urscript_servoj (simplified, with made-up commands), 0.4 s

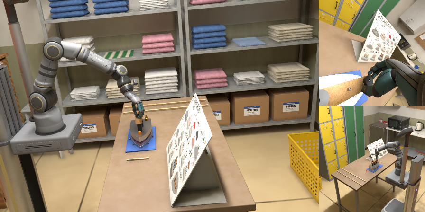R joints 17 18 26 110 -56 49 98, 505 -40 155, -1 0 -100, 58 -81 -1, 31, tips 13 18 104, 20 61 105, 5 61 105. Torso joints 578. Base. Camera 641 -1437 728, -2 93 -36, 100 -1 -9
servoj([0.3025, 0.3128, 0.4505, 1.9201, -0.9828, 0.8589, 1.7032])
rq_move(158)
set_thumb([0.013, 0.018, 0.104])
set_index([0.020, 0.061, 0.105])
set_middle([0.005, 0.061, 0.105])
set_torso([0.578])
set_base([0.000, 0.000, 0.0000])

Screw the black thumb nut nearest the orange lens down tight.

servoj([0.8136, 0.2253, 0.7446, 2.0761, -0.5130, 0.2919, 0.4297])
